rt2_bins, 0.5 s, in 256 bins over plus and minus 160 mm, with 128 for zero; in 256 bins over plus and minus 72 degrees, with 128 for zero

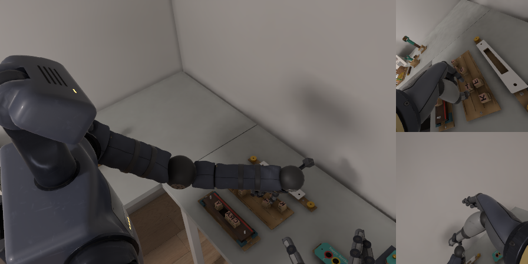R 418 -277 1305, 50 87 3, 85 -50 20, 96, tips 15 -12 123, 21 106 124, 4 106 125, -13 107 122, -28 104 102. L 565 120 880, 0 0 -100, 23 -97 0, 15, tips 15 -26 125, 15 -68 126, 6 -43 74, -10 -40 66, -21 -39 59. Camera 145 -516 1878, 24 70 -67, 90 -42 -12

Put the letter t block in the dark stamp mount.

0 128 128 128 128 128 128 0 128 128 128 128 128 128 128 128 128 128 128 128 128 128 128 128 130 115 128 128 127 216 128 128 128 128 128 128 128 128 128 128 128 128 128 128 128
